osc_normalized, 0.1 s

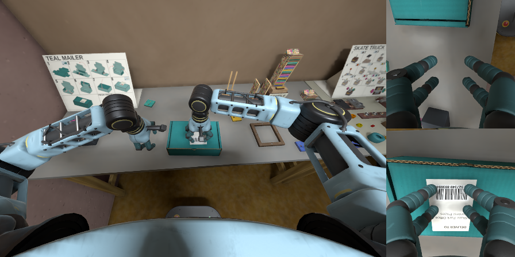R 431 -24 915, 0 0 -100, -5 100 0, 38, tips 19 -27 131, 19 27 131, -19 27 131, -19 -27 131. L 395 177 962, 26 0 -97, -97 0 -26, 38, tips 19 27 131, 19 -27 131, -19 -27 131, -19 27 131. Base. Head 0 54. Camera 126 1 1406, 58 0 -81, 0 -100 0

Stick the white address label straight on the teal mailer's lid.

[-0.003, -0.005, 0.061, -0.001, -0.002, 0.049, 0.33, 0.000, 0.000, 0.000, 0.000, 0.000, 0.000, 0.000, 0.000, 0.000, 0.000, 0.000, 0.000, 0.000, 0.000, 0.000, 0.000, 0.000, 0.000, 0.32, 0.000, 0.000, 0.000, 0.000, 0.000, 0.000, 0.000, 0.000, 0.000, 0.000, 0.000, 0.000, 0.000, 0.000, 0.000, 0.000, 0.000]
